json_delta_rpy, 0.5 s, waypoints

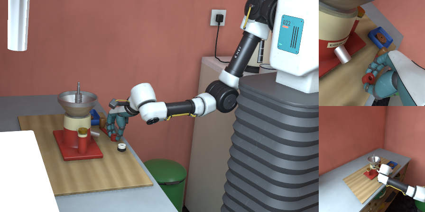R 441 -402 29, 4 -9 -100, 4 -100 9, 19, tips 15 28 124, 25 62 126, 6 62 125, -10 40 59, -21 40 54. Base. Camera 1273 969 714, -56 -76 -33, -82 57 8

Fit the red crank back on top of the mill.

{"arm": {"position": {"x": 1.8, "y": 0.1, "z": 42.1}, "rotation": {"roll": 0.1, "pitch": 0.0, "yaw": 0.0}, "grip": 0.04, "thumb": {"thumb_x": 1.9, "thumb_y": 20.7, "thumb_z": -6.8}, "index": {"index_x": -1.9, "index_y": -10.6, "index_z": -3.0}, "middle": {"middle_x": -0.5, "middle_y": -8.7, "middle_z": -3.1}, "ring": {"ring_x": 0.0, "ring_y": 1.1, "ring_z": -2.6}, "little": {"little_x": 0.1, "little_y": 0.9, "little_z": -1.6}}}
